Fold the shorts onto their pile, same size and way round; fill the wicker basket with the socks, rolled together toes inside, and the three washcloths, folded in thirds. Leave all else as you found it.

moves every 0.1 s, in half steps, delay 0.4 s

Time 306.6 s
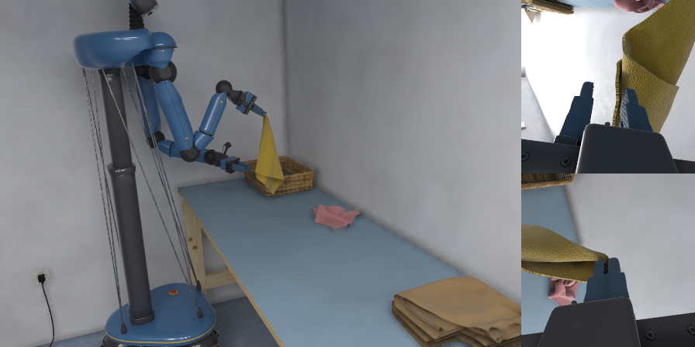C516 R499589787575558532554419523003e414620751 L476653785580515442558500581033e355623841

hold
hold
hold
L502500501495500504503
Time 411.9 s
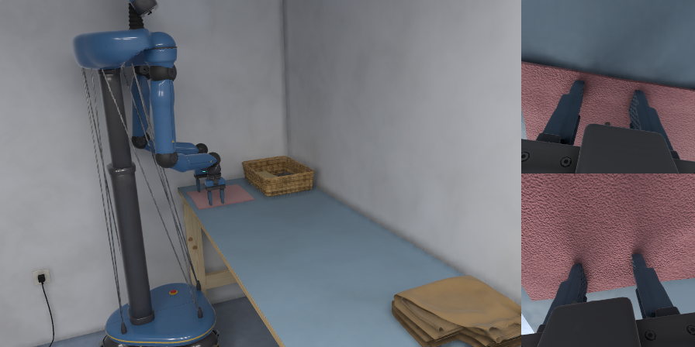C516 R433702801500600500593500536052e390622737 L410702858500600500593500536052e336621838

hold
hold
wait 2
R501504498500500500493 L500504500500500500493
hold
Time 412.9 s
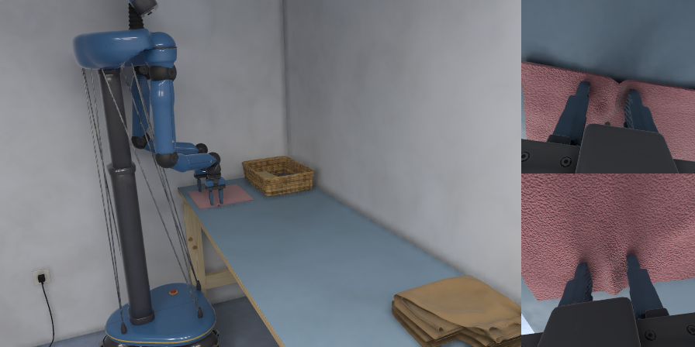C516 R433702801500600500593499536039e390622737 L411702858500600500593500536040e336622838

R500504500500500500500
hold
R500504500500500500494 L500504500499500502495
hold
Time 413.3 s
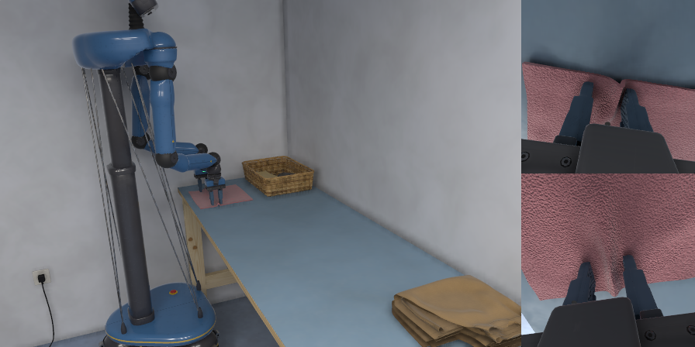C516 R433702801500600500593500536033e390622737 L411702858500600500593499536033e336622838

hold
hold
R501504498500500500495 L500504500500500500494
hold
hold
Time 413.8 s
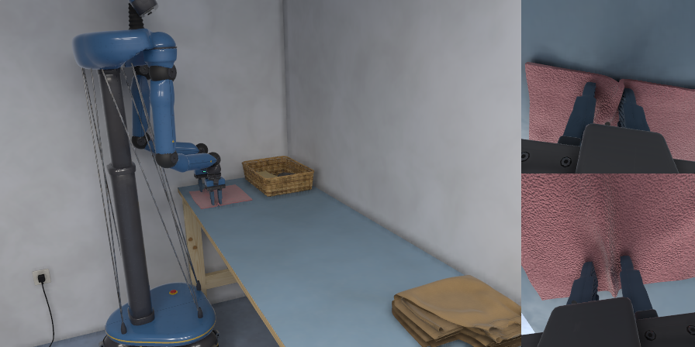C516 R433702801500600500593500536028e390622737 L411702858500600500593500536028e337622838

hold
R498504499500500500493 L497504501500500500493
hold
hold
hold
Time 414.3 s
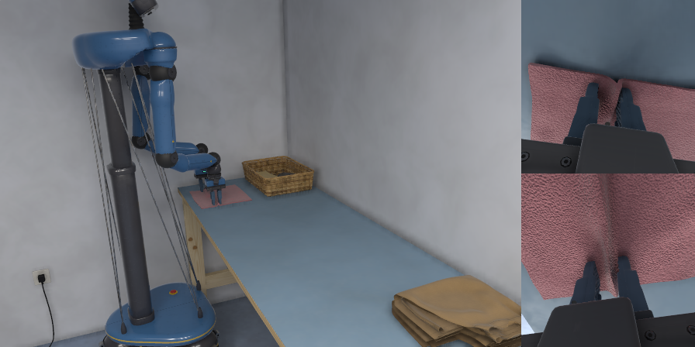C516 R433702801500600500593500536023e390622737 L411702858500600500593500536023e336622838

R501504498500500500493 L500504500500500500493
hold
hold
hold
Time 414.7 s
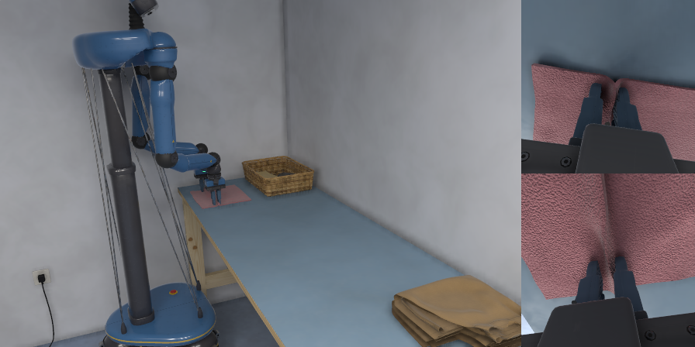C516 R433702801500600500593500536017e390622737 L411702858500600500593500536016e336622838

R498504499499500502495 L499506502499498502494
R498504499499500502495
L500506500500500500500
hold
hold
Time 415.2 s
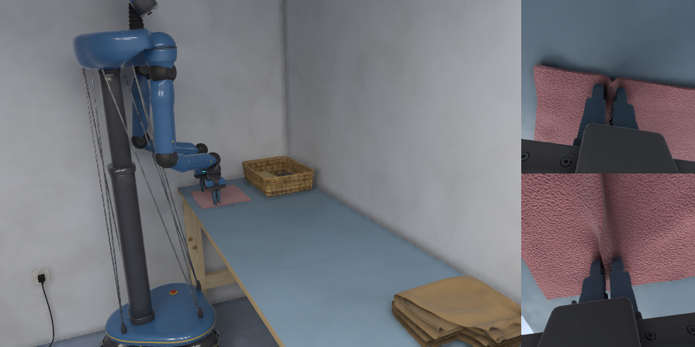C516 R433702801501600501593499536010e390622737 L411702858500600500593499536011e336622838

R498504499500500500490 L497506501500500500490
hold
hold
hold
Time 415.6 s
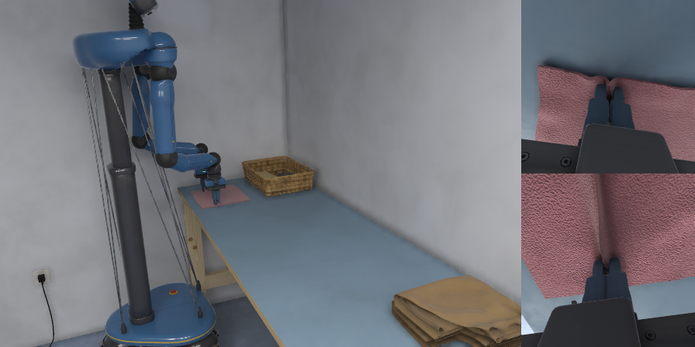C516 R433702801500600500593500536005e390622737 L411702858500600500593500537006e336622838

hold
hold
hold
hold
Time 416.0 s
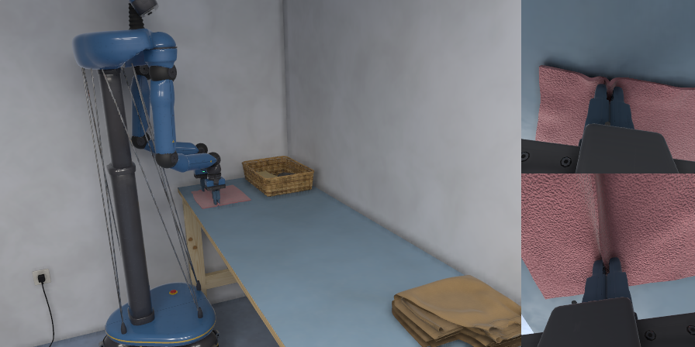C516 R433702801500600501593499536004e390622737 L411702858500600500593499536005e336621838

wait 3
R499490497500500500500 L500492500500500500500
R501474498502500497500 L502478501500500496500
R502462501501500494500 L501464503501500494500
R502454501501500494500 L499454502503500495500
R503450499502500492500 L502448501504500493500
R503450499503500490500 L504448500503500490500
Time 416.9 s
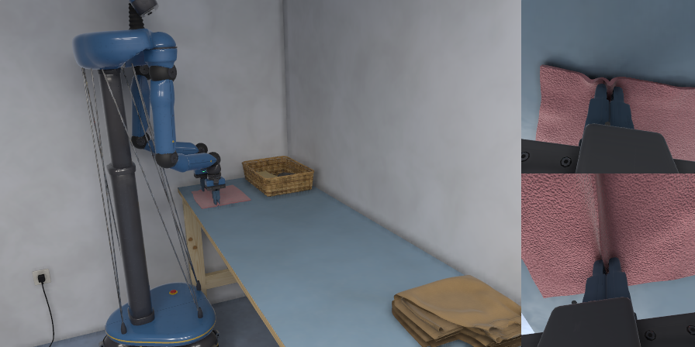C516 R433701801500600501593499536004e390622737 L411701858500600500593499536005e336621838

R507448504503500490500 L507448504503500490500
R515448506504500489500 L515448509504500489500
R525446513506500485500 L524448514506498485500
R532444517507502483500 L532446517507500483500
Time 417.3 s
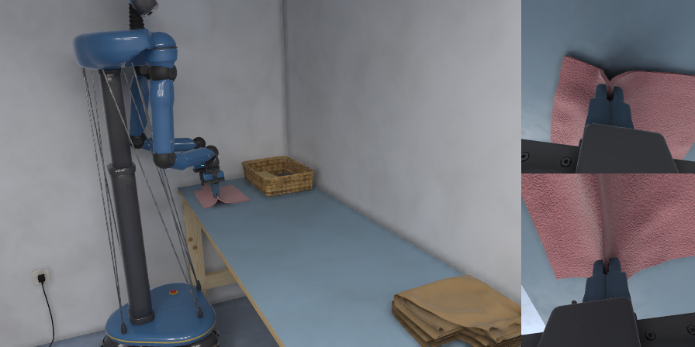C516 R433692801505600502593494537004e388622733 L411692858505600502593494536005e331621837

R537442520507502481500 L537442520507500483500
R542442520507500481500 L541440522507500481500
R541442522507500481500 L541442522507500481500
R539442521507500481500 L539442521508500482500
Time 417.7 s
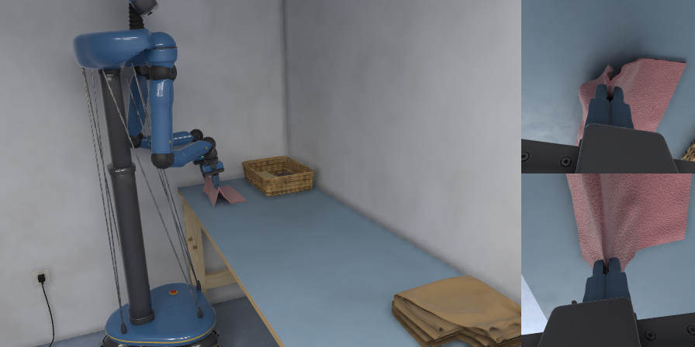C516 R436680803514599506592485536004e387622731 L414680860514599505592485536005e328620836

R536442521507500481500 L534442520508500482500
R534442520506500482500 L533442522508500482500
R532440521506500482500 L532440524506500482500
R532438524508500482500 L532438524506500482500
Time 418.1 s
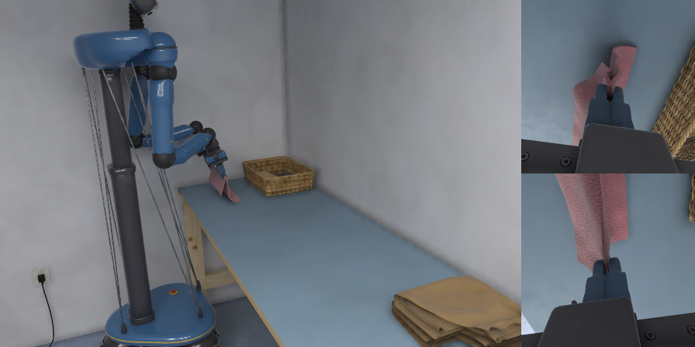C516 R445667807527596511589471535004e388622733 L423667864528596510589471535005e330620836

R532440524508500482500 L532440524507500483500
R532442524506500482500 L533442527507500483500
R533446527505500484500 L533446527506500485500
R535450528505500487500 L535450528505500487500
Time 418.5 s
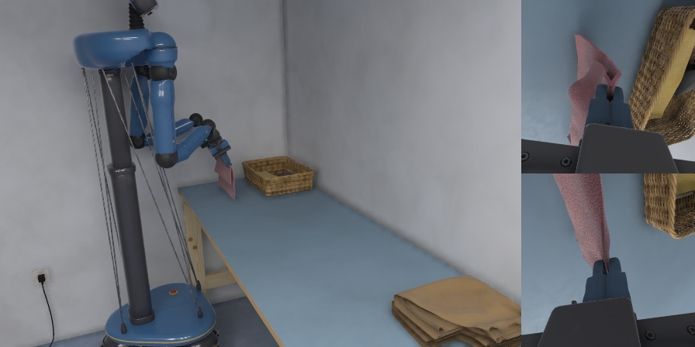C516 R453654812539591515584458533004e390622737 L430654869540590515584457533005e333621837

R539454528504500489500 L537454529504500489500
R540456531503500490500 L540456531503500490500
R542456532503500490500 L542458532503498490500
R543458533503500490500 L542458534505498491500
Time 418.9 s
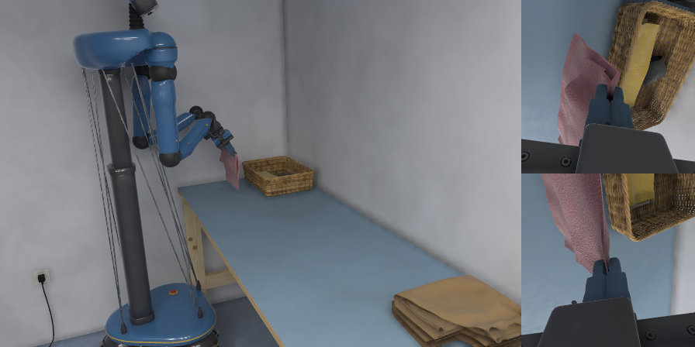C516 R460642817550584520578446531004e394623742 L437642875550584519579446531005e338622838

R543462533504502493500 L544460535505500491500
R543466533503500495500 L543466533502500492500
R543474530501500494500 L543476530
R544482528 L542482527502500497500
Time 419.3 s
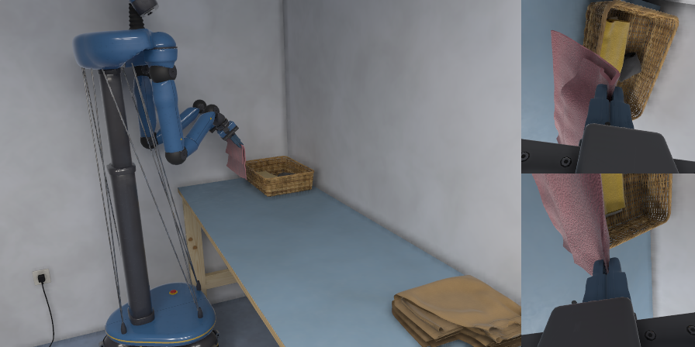C516 R468632824556580522574440529004e399622751 L446632881556580522574440530005e348623841

R543492525501500498500 L541490524501500498500
R541496522501500503500 L541496524499500502500
R542498520500500504500 L542498523500500504500
R542498520497500505500 L541498522499500506500
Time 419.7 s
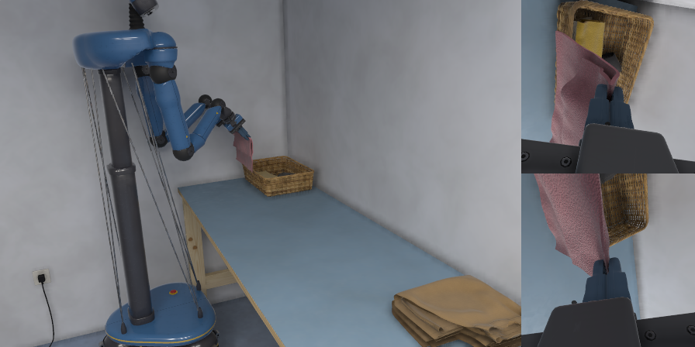C516 R478625831559577523572436528004e406621760 L456625888559577523571436529005e360622846

R540500519496500507500 L539500521498500508500
R535500519498500508500 L535500519496500507500
R529500515499500506500 L529500515497500505500
R520498509498500503500 L519498511498500503500
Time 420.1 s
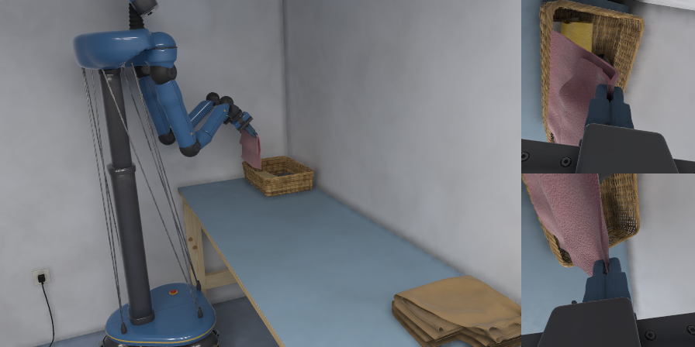C516 R487624836558578523573438528004e412618767 L465624894558578523573437529005e370620851

R510498503499500502500 L509498505
R503498499
L498498499
hold
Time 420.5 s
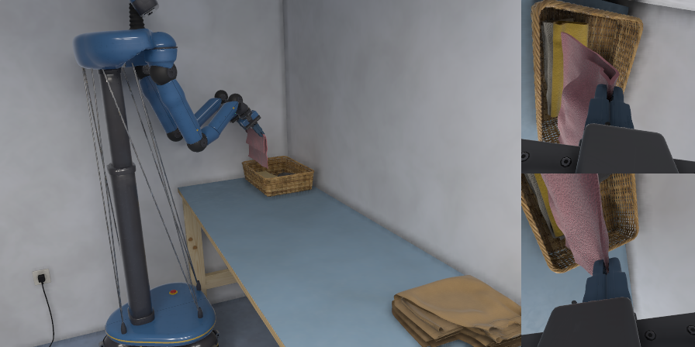C516 R496624840553582521576443530004e419614774 L473624898554582521576442530005e379617856

hold
hold
hold
hold
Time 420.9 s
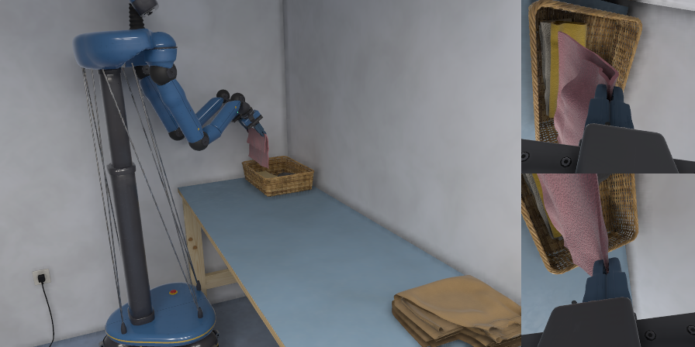C516 R497624841553582521577443530004e421613775 L474624898553582521576443530005e381616857

hold
hold
hold
hold
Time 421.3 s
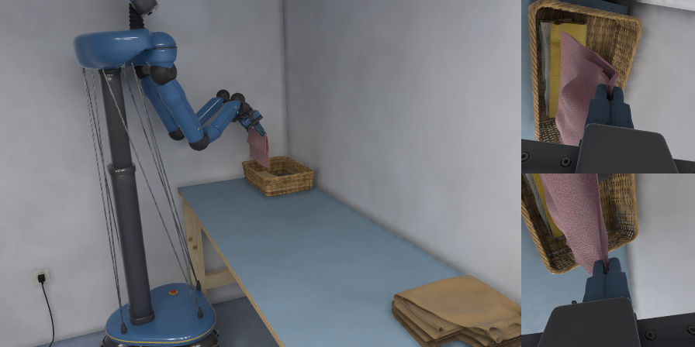C516 R497624841553582521577443530004e421613775 L475624898553582521576443530005e381616857

hold
hold
hold
hold
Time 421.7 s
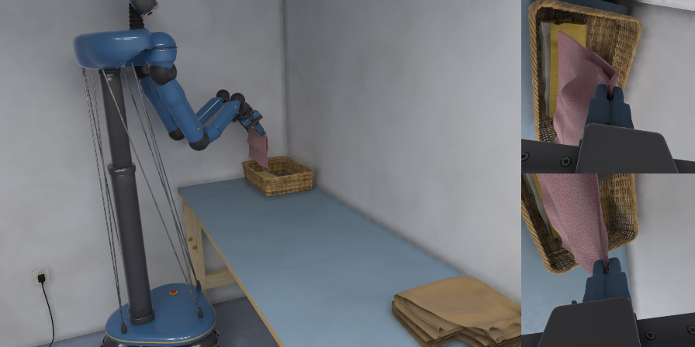C516 R497624841553582521577443530004e421613775 L474624898553582521576443530005e381616857

hold
hold
hold
hold
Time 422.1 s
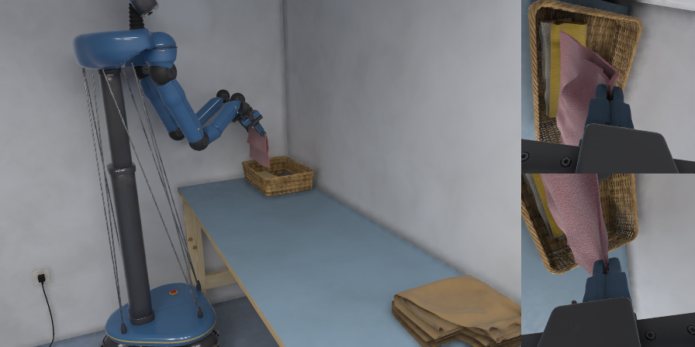C516 R497624841553582521577443530004e421613775 L475624898553582521576443530005e381616857

hold
hold
hold
hold
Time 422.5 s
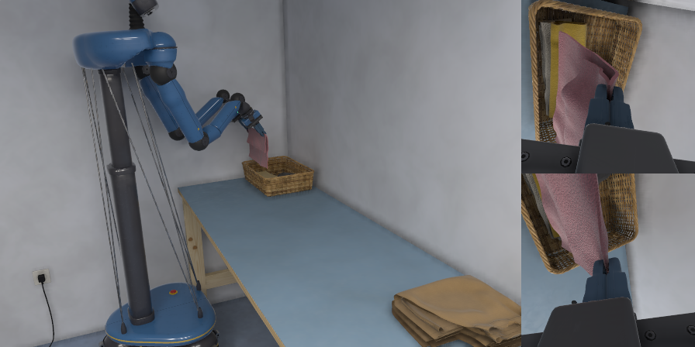C516 R497624841553582521577443530004e421613775 L474624898553582521576443530005e381616857

R500500500 L500500500501500503500
R505504503498500503500 L506504501500500504500
R513508505496500507500 L514508504498500508500
R517510507496500507500 L519510504498500508500
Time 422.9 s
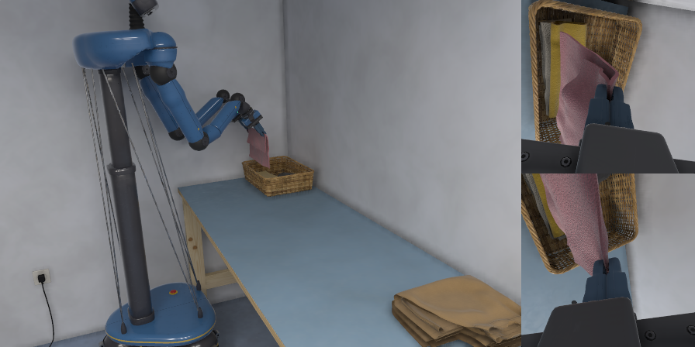C516 R497624841553582521577443530004e421613775 L474624898553582521576443530005e381616857

R515510506499500506500 L517508503498500508500
R507506504500500504500 L509506501
L503500499499500502500
hold
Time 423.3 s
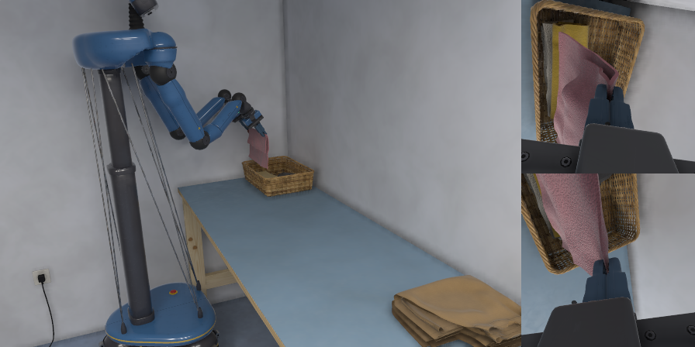C516 R498624842551584520578446531004e423612776 L476625899551584520578446531005e383615858

hold
hold
L500500500499500502500
L500502500
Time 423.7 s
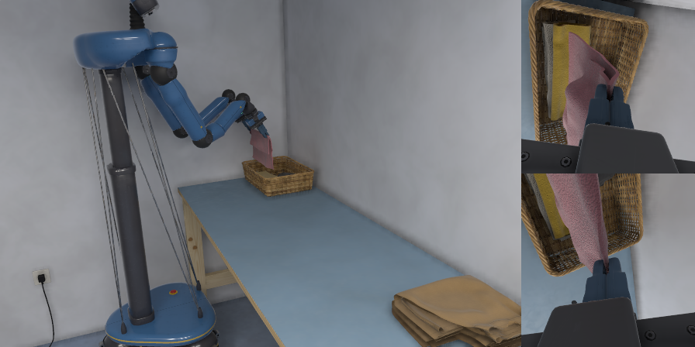C516 R501626843548586519580448531004e425611778 L479626899547586519580449531005e386614859

R501510498e502510501 L500510500e500510500
R500526500e502526501 L498526499e500528500
R500542500e500540500 L498542499e498540499
R500550500e498544499 L500550500e497544498
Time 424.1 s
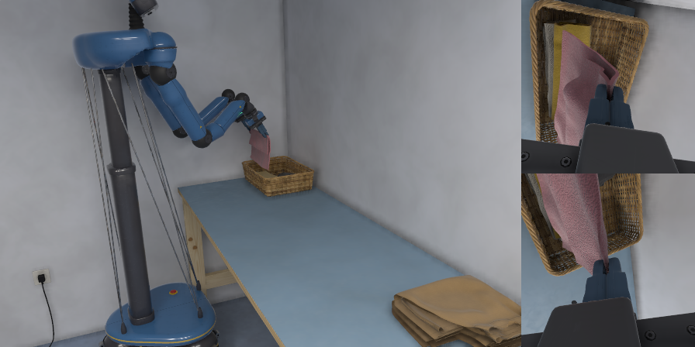C516 R500626843548586519580448531004e424611778 L478626899547586519580449531005e387614859

R500550500e498542499 L500548500e498542499
R500542500e500540500 L500542500e500540500
R498538499e502540501 L500538500e500540500
R498534499e501540503 L500534500e502540501
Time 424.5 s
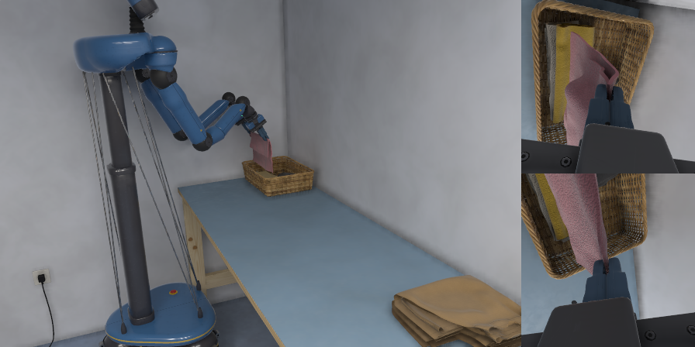C516 R500632843548586519580448531004e424616777 L478632899547586519580449531005e386619859

R498524499e504534505 L500522500e505534503
hold
hold
L498498499
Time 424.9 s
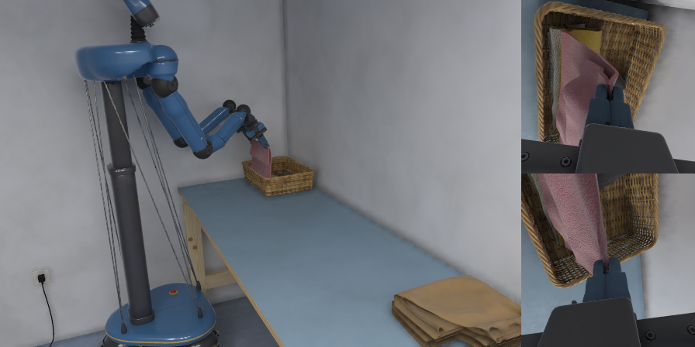C516 R500642843548586519580448531004e424625777 L478642899547586519580449531005e386628858

hold
hold
hold
hold
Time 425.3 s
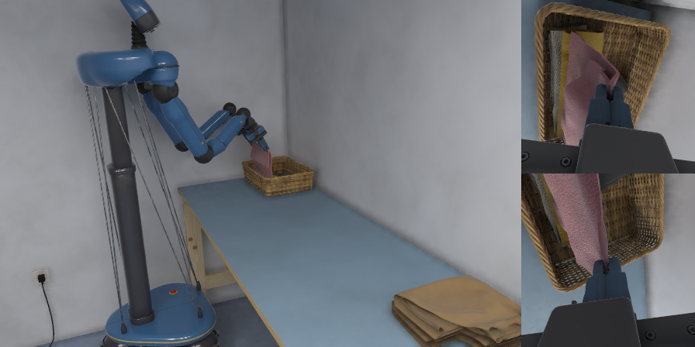C516 R500645843548586519580448531004e425629778 L478645899547586519580449531005e387632859

hold
hold
hold
hold
